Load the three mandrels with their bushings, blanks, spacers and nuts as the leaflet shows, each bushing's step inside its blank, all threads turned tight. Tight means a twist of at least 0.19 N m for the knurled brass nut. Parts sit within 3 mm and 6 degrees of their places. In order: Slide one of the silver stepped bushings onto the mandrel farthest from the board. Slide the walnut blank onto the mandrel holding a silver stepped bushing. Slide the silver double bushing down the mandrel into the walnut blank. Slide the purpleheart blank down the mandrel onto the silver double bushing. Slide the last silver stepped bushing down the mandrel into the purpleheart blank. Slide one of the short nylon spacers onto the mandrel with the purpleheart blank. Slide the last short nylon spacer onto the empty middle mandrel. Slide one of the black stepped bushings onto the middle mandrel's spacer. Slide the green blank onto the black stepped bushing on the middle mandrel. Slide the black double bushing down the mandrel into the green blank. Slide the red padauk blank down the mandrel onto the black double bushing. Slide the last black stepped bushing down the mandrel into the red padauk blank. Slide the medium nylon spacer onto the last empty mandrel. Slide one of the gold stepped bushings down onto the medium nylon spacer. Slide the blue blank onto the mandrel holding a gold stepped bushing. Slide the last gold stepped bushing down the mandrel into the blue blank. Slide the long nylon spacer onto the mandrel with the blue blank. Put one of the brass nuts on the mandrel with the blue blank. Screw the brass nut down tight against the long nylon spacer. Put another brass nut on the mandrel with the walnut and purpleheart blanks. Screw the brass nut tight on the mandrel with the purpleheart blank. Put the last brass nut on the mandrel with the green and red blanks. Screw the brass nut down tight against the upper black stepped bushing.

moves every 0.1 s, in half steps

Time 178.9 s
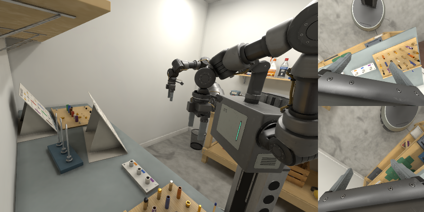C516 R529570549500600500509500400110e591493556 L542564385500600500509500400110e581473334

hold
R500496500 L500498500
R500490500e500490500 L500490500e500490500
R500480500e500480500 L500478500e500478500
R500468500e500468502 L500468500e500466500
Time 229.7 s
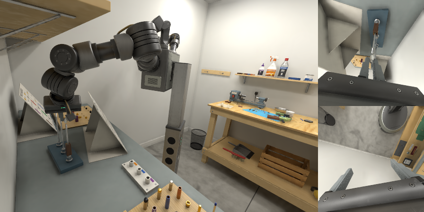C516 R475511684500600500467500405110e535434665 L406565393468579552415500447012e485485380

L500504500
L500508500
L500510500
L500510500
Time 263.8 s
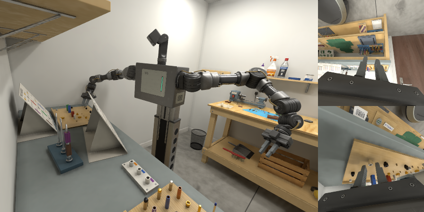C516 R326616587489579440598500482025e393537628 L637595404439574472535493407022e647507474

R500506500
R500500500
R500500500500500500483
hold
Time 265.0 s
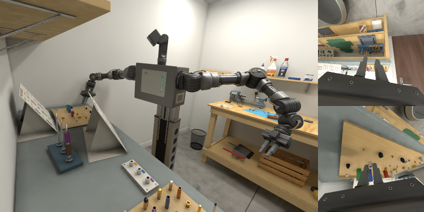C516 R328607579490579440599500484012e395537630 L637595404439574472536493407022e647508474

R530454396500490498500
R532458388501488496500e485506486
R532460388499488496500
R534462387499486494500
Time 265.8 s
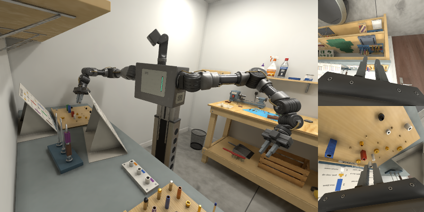C516 R341592535505580440600494501012e383533621 L637595404439574472536493407022e647507474

R540464388499484494500
R539464390499482494500
R540464388499482494500
R540464388499484496500
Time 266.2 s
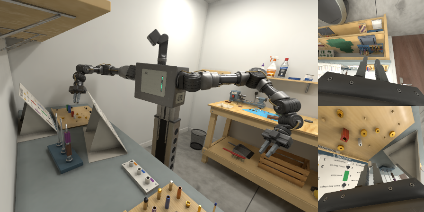C516 R349585514516580442599490513012e372526609 L637595404439574472536493407022e647507474

R541466390499484496500
R542464388498484498500
R542466388498484498500e457450408
R544466389498486498500e462448407
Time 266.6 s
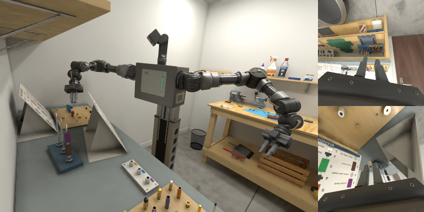C516 R357578492523579443597488523012e362518592 L637595404439574472536493407022e647507474

R541464390498486500500e466456404
R544468389498486502500e471462401
R544470389496486501500e478464399
R545470391495488503500
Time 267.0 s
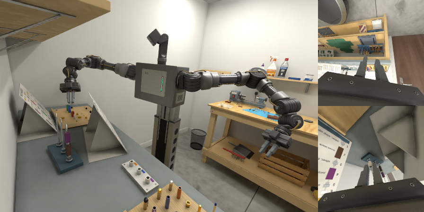C516 R366572470529578445594489533012e357509573 L637595404439574472535493407022e647507474

R547470392497488503500
R547472392497488503500
R550474388497488503500
R550476390497490505500e508474391
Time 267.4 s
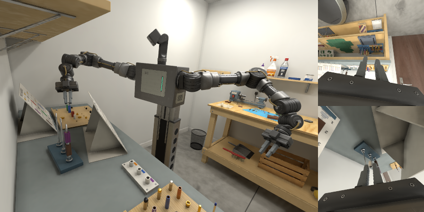C516 R375567448531578446591492540012e355504551 L637595404439574472536493407022e647507474

R551478391497492505500e517470389
R551480391496492507500
R554484389497492505500
R555488392497492505500
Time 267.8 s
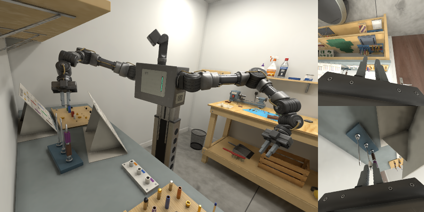C516 R386563427531579447589496546012e359499529 L637595404439574472536493407022e647507474

R557490392497492505500
R561496393497492505500e547492392
R563500393497492503500e555494392
R564508398499494504500
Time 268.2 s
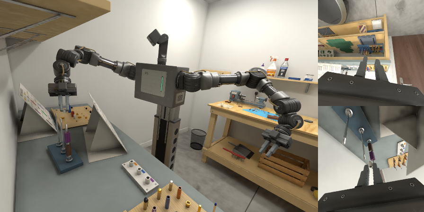C516 R398563406532579447586499551012e368498508 L637595404440574472536493407022e647507474

R563512404499494504500
R554514418
R541514437498498500500
R522510466
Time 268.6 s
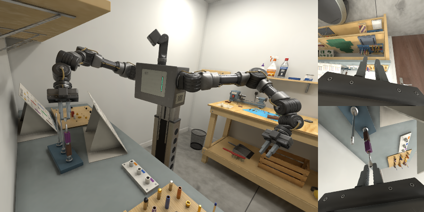C516 R408566391533579448585500553012e380500491 L637596404439574472536493407022e647507474

R509504488
R500500498
hold
hold
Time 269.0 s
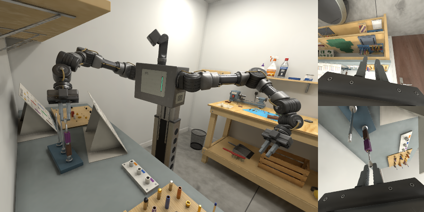C516 R408566390533579448585500553012e381501489 L637595404439574472535493407022e647507474

hold
R500502500
R500504500
R500508500
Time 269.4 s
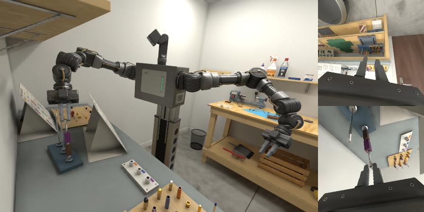C516 R408567390533579448585500553012e381501489 L637595404439574472536493407022e647507474

R500510500
R500512500
R500512500
R500510502
